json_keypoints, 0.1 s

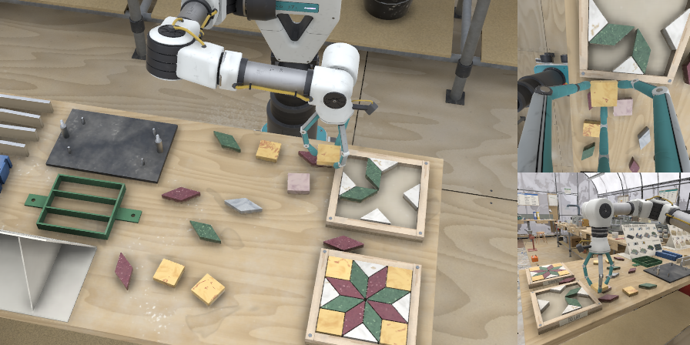R 415 117 71, 0 0 -100, 87 -49 0, 57, tips 0 -35 199, 31 18 199, -29 17 199. Base. Camera 1548 94 1446, -61 -8 -79, -12 99 -1
{"arm": {"points": [415.6, 117.7, 191.3, 381.9, 136.1, 71.3, 448.6, 98.3, 71.3], "thumb": [0.0, -34.9, 199.2], "index": [31.3, 18.1, 199.4], "middle": [-28.6, 16.9, 199.0]}, "base": [0.0, 0.0, 0.000]}

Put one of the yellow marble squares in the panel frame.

{"arm": {"points": [407.9, 172.5, 185.4, 381.4, 188.5, 65.5, 433.3, 155.4, 65.4], "thumb": [0.0, -25.9, 197.8], "index": [20.0, 8.6, 196.5], "middle": [-20.3, 11.9, 197.2]}, "base": [0.1, -0.1, 0.000]}
